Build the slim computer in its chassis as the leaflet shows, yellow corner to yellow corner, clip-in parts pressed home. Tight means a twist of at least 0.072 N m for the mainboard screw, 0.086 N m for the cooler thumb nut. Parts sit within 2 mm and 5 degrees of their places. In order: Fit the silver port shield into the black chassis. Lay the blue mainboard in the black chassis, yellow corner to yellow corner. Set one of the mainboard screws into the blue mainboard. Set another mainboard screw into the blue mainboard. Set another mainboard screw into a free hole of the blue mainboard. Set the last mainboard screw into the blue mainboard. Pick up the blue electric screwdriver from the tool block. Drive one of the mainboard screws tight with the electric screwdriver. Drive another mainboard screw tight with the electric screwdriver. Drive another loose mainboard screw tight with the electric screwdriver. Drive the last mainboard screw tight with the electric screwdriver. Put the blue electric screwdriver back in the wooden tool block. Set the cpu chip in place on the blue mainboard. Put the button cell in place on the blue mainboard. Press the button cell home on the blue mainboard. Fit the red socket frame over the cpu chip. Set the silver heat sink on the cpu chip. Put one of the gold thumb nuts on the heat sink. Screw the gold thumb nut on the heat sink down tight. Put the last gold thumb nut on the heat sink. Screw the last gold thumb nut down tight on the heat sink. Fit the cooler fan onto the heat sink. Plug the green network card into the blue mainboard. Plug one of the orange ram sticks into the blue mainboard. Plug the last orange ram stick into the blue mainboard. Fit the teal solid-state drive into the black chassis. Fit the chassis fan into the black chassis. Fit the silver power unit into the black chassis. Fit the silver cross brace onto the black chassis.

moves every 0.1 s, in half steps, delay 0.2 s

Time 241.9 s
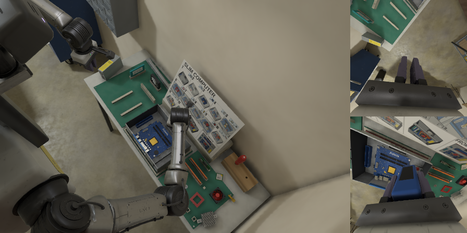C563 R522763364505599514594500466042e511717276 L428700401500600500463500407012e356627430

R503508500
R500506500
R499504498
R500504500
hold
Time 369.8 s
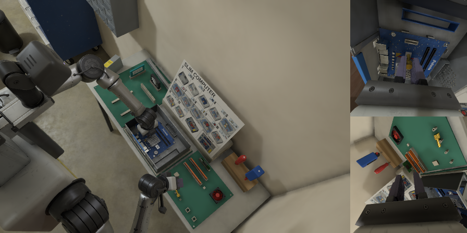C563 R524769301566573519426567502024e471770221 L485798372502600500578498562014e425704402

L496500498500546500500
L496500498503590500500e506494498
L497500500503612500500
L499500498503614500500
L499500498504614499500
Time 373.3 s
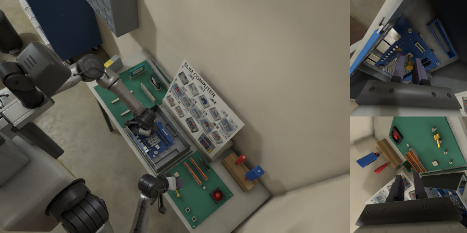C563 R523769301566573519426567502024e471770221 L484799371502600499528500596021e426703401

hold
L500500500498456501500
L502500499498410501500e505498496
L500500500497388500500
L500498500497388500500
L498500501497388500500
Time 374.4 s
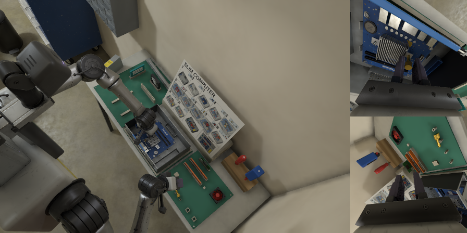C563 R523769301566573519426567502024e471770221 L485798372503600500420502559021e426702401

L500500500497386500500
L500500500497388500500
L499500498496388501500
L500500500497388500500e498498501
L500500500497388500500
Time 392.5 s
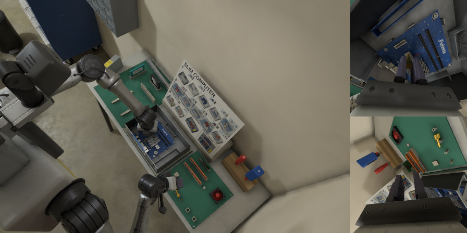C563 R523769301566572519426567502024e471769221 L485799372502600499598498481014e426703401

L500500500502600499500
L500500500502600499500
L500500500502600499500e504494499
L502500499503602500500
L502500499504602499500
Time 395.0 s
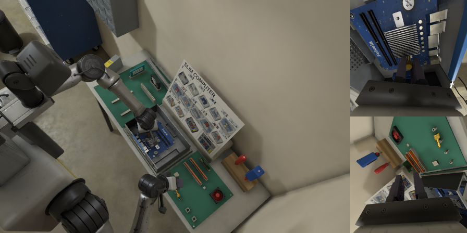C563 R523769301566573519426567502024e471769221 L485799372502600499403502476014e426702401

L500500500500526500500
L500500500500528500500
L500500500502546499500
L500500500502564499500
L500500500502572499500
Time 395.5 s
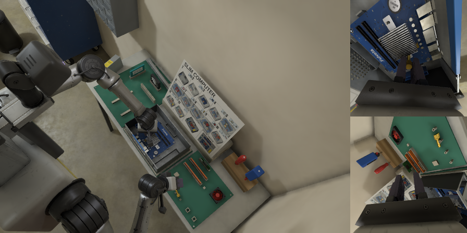C563 R523769301566573519426567502024e471769221 L485799372502600500400502499014e426702401

L500500500502572499500
L500500500502556499500
L500500500502538499500
L500500500500528500500
L500500500500526500500
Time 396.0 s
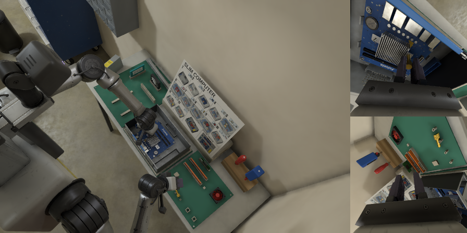C563 R523769301566573519426567502024e471769221 L485799372502600500417502555014e426703401

L500500500500526500500
L500500500502524499500
hold
L500500500500498500500
hold
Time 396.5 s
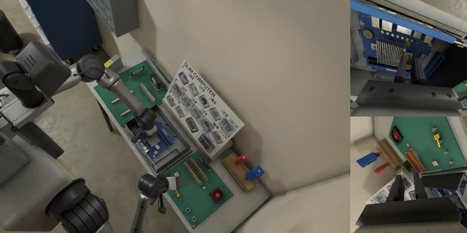C563 R523769301566573519426567502024e471769221 L485799372502600500430501572014e426703401

hold
hold
hold
L500500500500532500500
L500500500500566500500
L500500500500584500500
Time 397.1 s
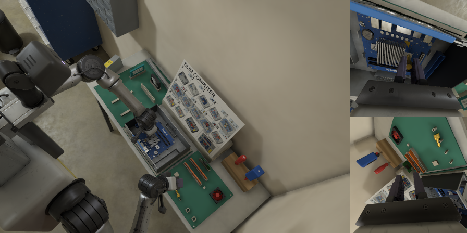C563 R523769301566573519426567502024e471769221 L485799372502600500431501573014e426703401

L500500500502584499500
L500500500502584499500
L500500500503578500500
L502500499501552502500
hold
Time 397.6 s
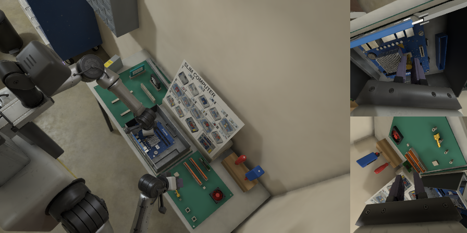C563 R523769301566573519426567502024e471769221 L485799372502600500491500600014e425703401

L500500497500504500500
hold
L500500497500500500510
hold
hold
hold
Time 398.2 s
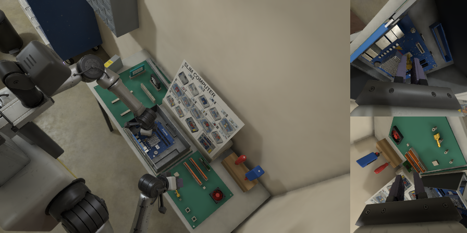C563 R523769301566573519426567502024e471769221 L485799372502600500514500599014e426703401

hold
hold
R500504500497500500516 L500498503
R502522499483498504500 L500488503
R502542496465498512500 L500476500
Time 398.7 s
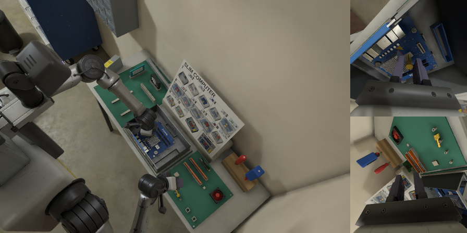C563 R523769301566573519426567502024e471769221 L485799371502600500514500599024e426703401

R503564495448496519500 L501472502
R503574495437496523500 L501474502
R502562496446496520500
R499544496462498517500
R499536496471498515500e511506531 L499500498
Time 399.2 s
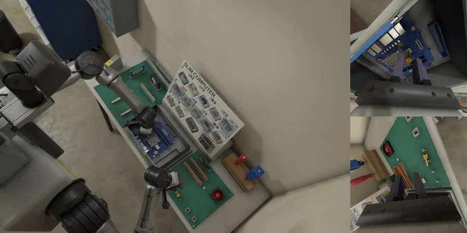C563 R524783300555583490418552475025e479770228 L485793372502600500514500599024e425700402

R502532499472496514500e474524544
R503536500469496513500e411550580
R499554496455498521500e375558619
R496570493444496530500e393540627 L497500503
R498562494448496529500e435518605
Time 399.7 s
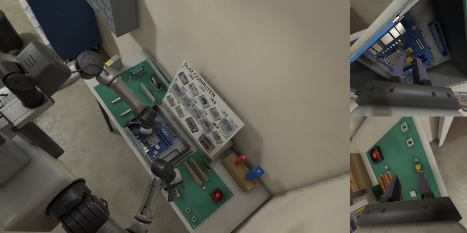C563 R525793299545583467413531461040e474776240 L485793371502600500514500599024e425699403

R503542495462496520500e468506570
R502520496479498510500e488502535
hold
hold
hold
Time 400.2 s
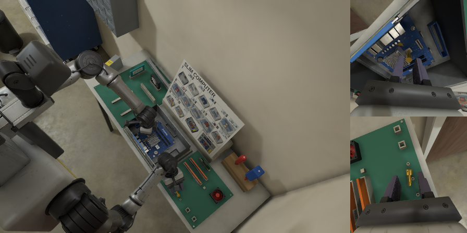C563 R524805298531574440412499453040e458781263 L485793372502600500514500599024e425699403

hold
hold
hold
R500500500500500500492
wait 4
R500500500500500500492
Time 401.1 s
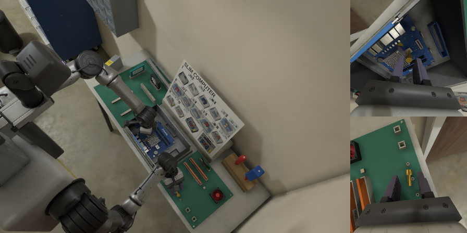C563 R524805298531574441412499453040e458781263 L485793372502600500514500599024e425699403

hold
R500500500500500500497
R502500496
R510500481e490502498
R516500467e480502499
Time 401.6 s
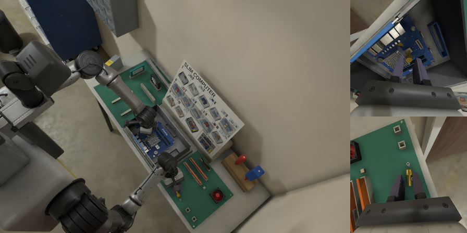C563 R524805298531574441412499453021e458781263 L485793372502600500514500599024e425699403

R515506463e474502504 L500500500
R512514471e475502508
R507520483e478500511 Le503494497
R502520496e482500513
R500514500e485500516
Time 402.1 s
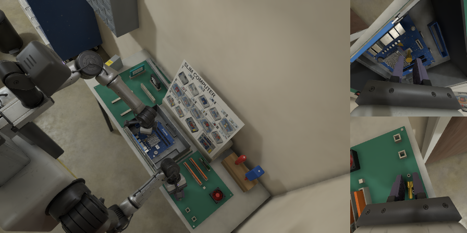C563 R528807291531574441412499453021e454781263 L485793372502600500514500599024e425699403

R500510503e486500515
Re492500509
R500502500
hold
hold
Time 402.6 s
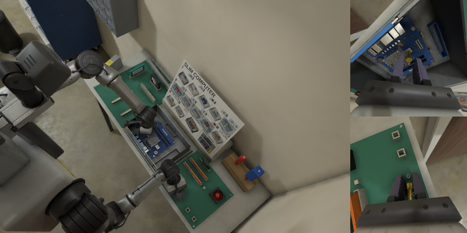C563 R528809290531574440412499453021e450781267 L485793372502600500514500599024e425698402

R500502500500500500496
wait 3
R501502502500500500496
hold
R503502500500500500496
hold
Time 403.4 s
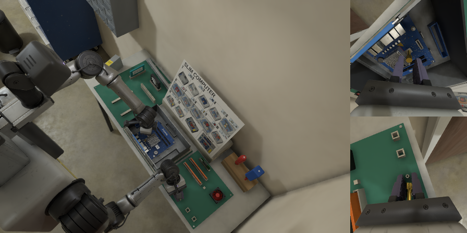C563 R527809290531574440412499453017e450781266 L485793371502600500514500599024e425698402

hold
R504498502
R503480503501496504500e498498513
R505462506503488513500e491498529
R506470513506472532496e491496542
R510492521512456545500e512496529
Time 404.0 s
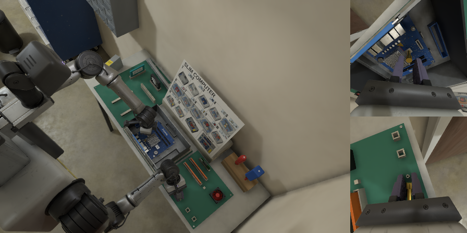C563 R528808291531574441412499452015e450781267 L485793372502600500514500599024e425698402

R518504527518446548500e532498506
R522506528521440548500e542500493
R519506528522438544496
R516508531525436541500
R518508530529436536500
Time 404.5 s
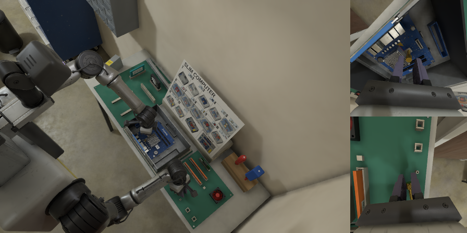C563 R531805296520590461441479422014e454781272 L485793372502600500514500599024e425698402

R518506530530436532500e547494472
R515506527528442523500e546494465
R511508522526450517500e544494456
R506516513516470510500e532496461
R504520505507488505500e518496471
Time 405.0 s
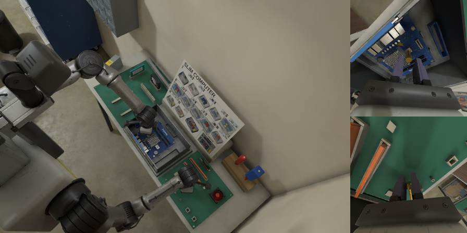C563 R536807304504600491499491400014e466780266 L485793372502600500514500599024e425698402

R500518503501496502500e510496481
R498512501e507498483
Re504500489
hold
R500500500
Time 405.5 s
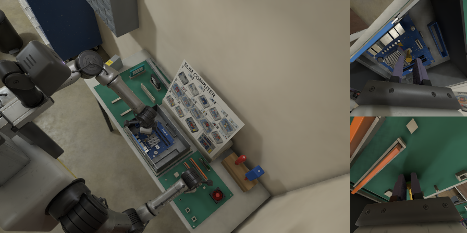C563 R536811306500600499514499401014e471779259 L485793372502600500514500599024e425698402

hold
R500500500500500500510
R500500500500500500509
hold
hold
R500496500500500500516
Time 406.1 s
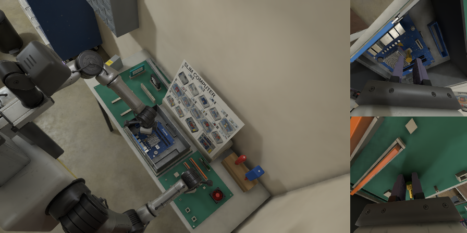C563 R536811305500600499514499401022e471779258 L485793372502600500514500599024e425698402

R496478498e509496486
R490460498e519494473
R478462496e511494464
R465474496501500502500e500496463
R469488498e495498473
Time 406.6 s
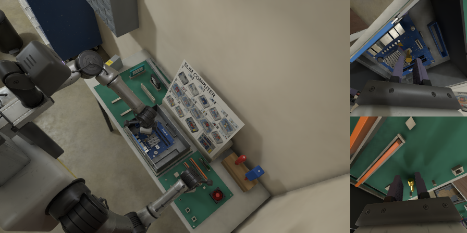C563 R535806305500600499514499401035e473778256 L485793372502600500514500599024e425698402

hold
hold
R503500500
hold
hold
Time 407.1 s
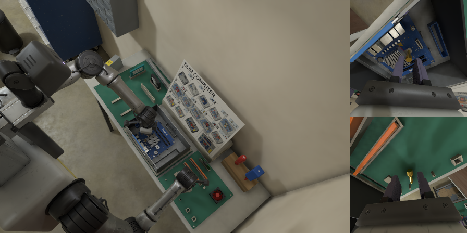C563 R530803305500600500514500401040e473778251 L485793372502600500514500599024e425698402

hold
R500500500500500500496
hold
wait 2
R500500500500500500496
hold
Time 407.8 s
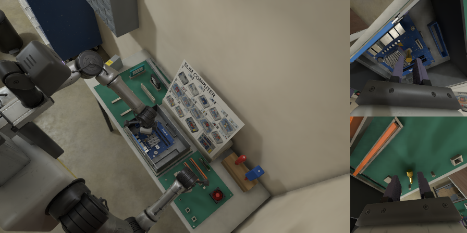C563 R531803305499600500514500401038e473778251 L485793372502600500514500599024e425698402

R500500500500500500496
hold
R500500500500500500496
hold
R500500500500500500496
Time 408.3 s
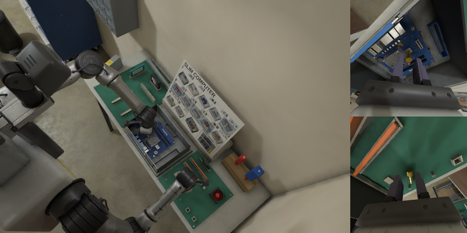C563 R531803305499600500514500401030e473778251 L485793372502600500514500599024e425698402

hold
R497502500
R486512496e493500480
R472522492e491498463
R472528490e487498466
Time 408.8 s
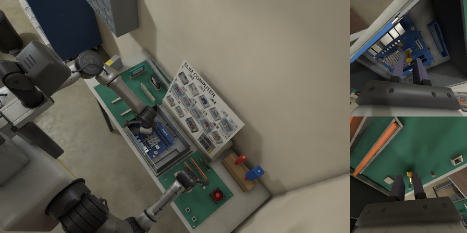C563 R530803305499600500514500401022e473778250 L485793372502600500514500599024e425698402

R481528493502500499497
R490526498
R497524500
R497528500
R497530503
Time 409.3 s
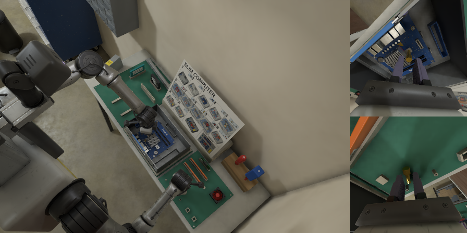C563 R526808303500600500514500401022e470777244 L485793372502600500514500599024e425698402

hold
hold
R497512503503500497500
R498494501502500499521
R503476503504500499500
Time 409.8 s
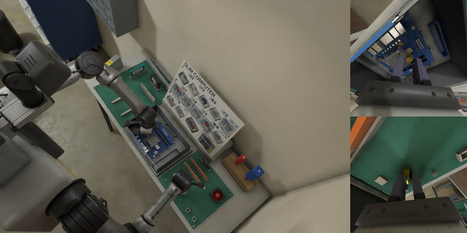C563 R526809303499600498514498401019e471777245 L485793371502600500514500599024e426698402

R510464505506500498500
R511474504
hold
hold
hold
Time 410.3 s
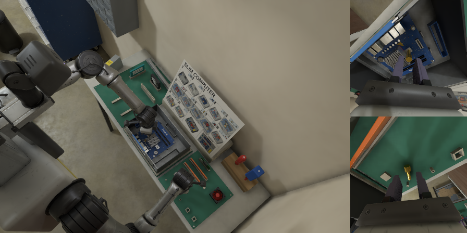C563 R527803303500600500514500401039e473777245 L485793372502600500514500599024e425698402

hold
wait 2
R511514501500500500496e499502508
R523526502
R521532503
R513528502
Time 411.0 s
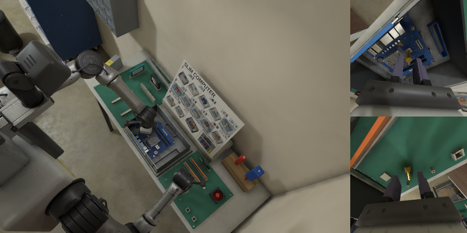C563 R527804303500600500514500401040e473777245 L485793372502600500514500599024e425698402

R503524500500500500496
R500520500
R500514500500500500496
R500510500
R500504500500500500496
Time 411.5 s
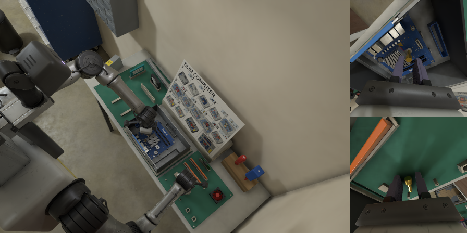C563 R530811304500600500514500401032e474777246 L485793372502600500514500599024e425698402

hold
R500502500500500500497
hold
R500502500500500500496
hold
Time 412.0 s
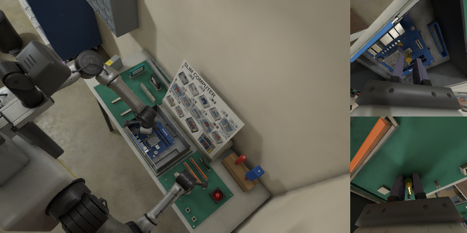C563 R531812304500600500514500401021e474777246 L485793372502600500514500599024e425698402

R500502500500500500496
hold
R500502500500500500496
hold
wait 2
R502482499
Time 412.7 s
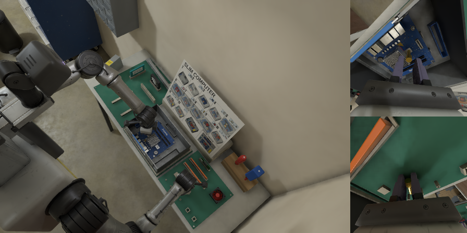C563 R531812304500600500514500401014e474777246 L485793372502600500514500599024e425698402

R507466502
R528472508e523496517
R547492512
R545508512
R529514506
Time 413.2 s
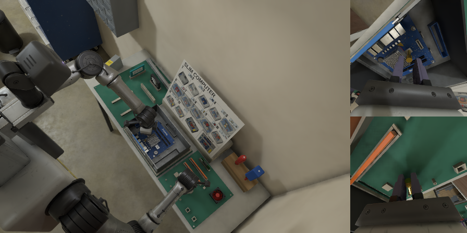C563 R534808305500600500514500401014e476776247 L485793371502600500514500599024e425698402

R510518502
R501516502
R500512500
R500508500
R500504500
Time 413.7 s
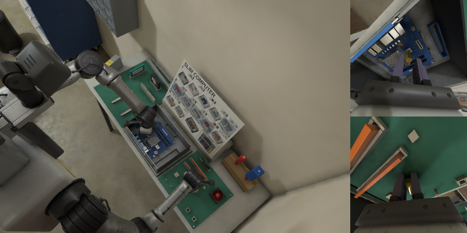C563 R539811306500600500514500401014e481775250 L485793372502600500514500599024e425698402

hold
hold
R500500500500500500510
R500500500500500500508
hold
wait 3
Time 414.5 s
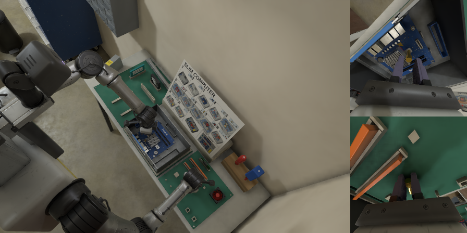C563 R539812306500600500514500401014e481775250 L485793372502600500514500599024e425698402

R500496500
R499478498
R496460498500500500518
R486456499
R476466497
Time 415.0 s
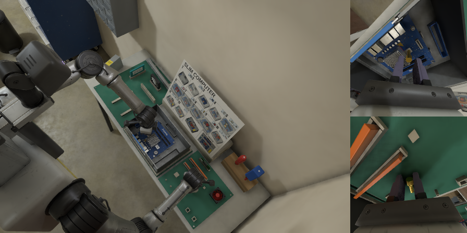C563 R539811306500600500514500401022e481775250 L485793372502600500514500599024e425698402

R479482497
R492494499
hold
hold
hold
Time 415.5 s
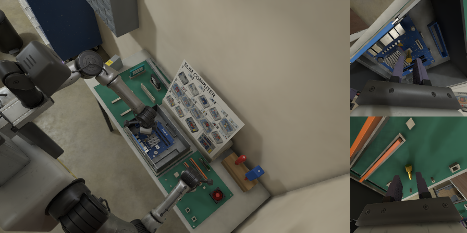C563 R535803305500600500514500401034e480775248 L485793372502600500514500599024e425698402

hold
hold
R489514496500500500496
R479526491500498500500
R478532490
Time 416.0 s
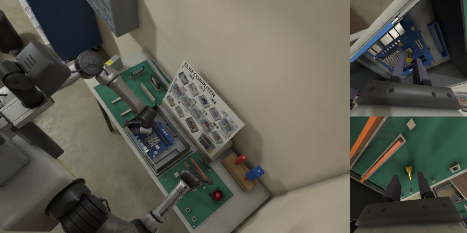C563 R536803306500600500514500401040e480775248 L485793372502600500514500599024e425698402

R488528495
R496524498500500500496
R500518500
R500514500500500500496
R500510500
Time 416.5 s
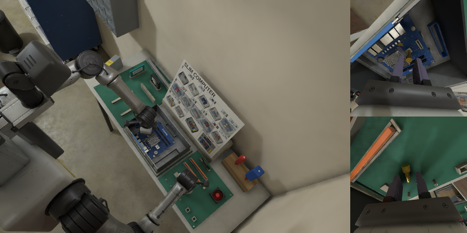C563 R532810304500600500515500401033e476776246 L485793372502600500514500599024e425698402

R500504500502500499496
hold
R502500499500500500496
hold
R500500500500500500492
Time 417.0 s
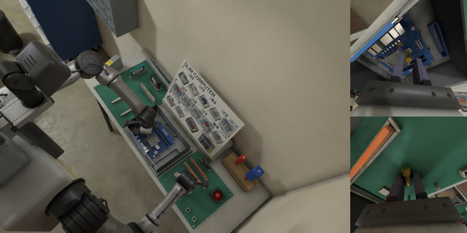C563 R532812304500600500515500401024e476776245 L485793372502600500514500599024e425698402

R500500500
R500500500500500500495
hold
R500500500500500500497
hold
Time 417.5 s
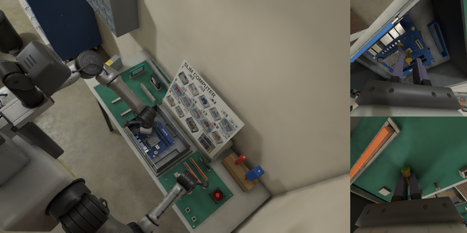C563 R532812304500600500515500401009e476776245 L485793372502600500514500599024e425698402

R500500500500500500497
hold
R500500500500500500497
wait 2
R498476501502498499500 L502484499493484498503
R495452504503494495500 L500468497486464496500
R486442517510480478500 L502452499479446497500
R474448528517464464500e479498457 L500444494475436498500
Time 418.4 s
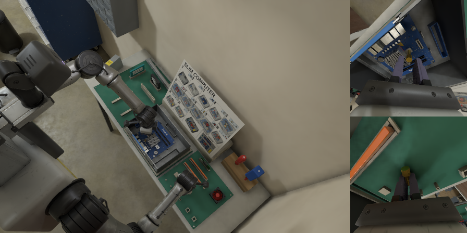C563 R532812304500600500515500401008e476776245 L485793372502600500513500599024e425698403

R464454534517452453500e473494447 L501440492472430501500
R462456536517450446500e474490443 L504442489470430505500
R462456538513450441500e479488442 L508448485468432509500
R462454538508452440500e491484447 L509456479467432510500
R462454538504456438500e518474447 L512462471466432513500
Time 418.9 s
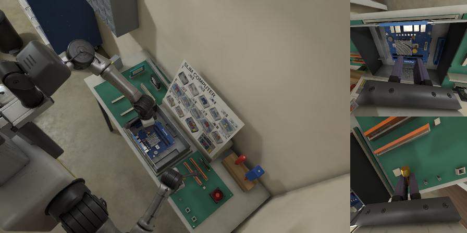C563 R526798310526595515542503409008e472774234 L485779370508598481461520590027e417693411

R461452537502458435500 L515466466466434516500
R462452536498462433500 L520474459465436520500
R461452537495466430500 L519480455463436522500e505510496
R458452537492472430500 L522490449463438524500e511514491
R461450534491476431500 L527492442461440528500e517520486
